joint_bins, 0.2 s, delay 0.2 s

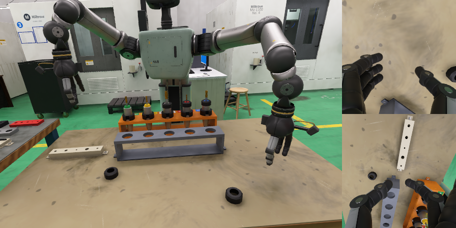R joints 131 28 -134 86 -70 36 -69, 599 -257 267, 0 1 -100, -87 -49 0, 23, tips 0 -21 145, 23 103 129, 0 20 147, -23 103 129. L joints 105 47 -130 65 -68 21 -103, 599 479 82, -2 0 -100, 85 -53 -1, 62, tips 0 40 145, 23 -39 146, 0 -39 146, -23 -39 146. Torso joints 676. Base. Camera 1182 270 450, -91 -22 -36, -22 98 -5

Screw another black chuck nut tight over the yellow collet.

128 128 128 129 128 128 129 47 128 128 128 128 128 128 128 128 128 128 128 128 128 129 128 128 128 128 128 125 128 128 128 128 128 128 128 128 128 128 128 128 128 141 125 113
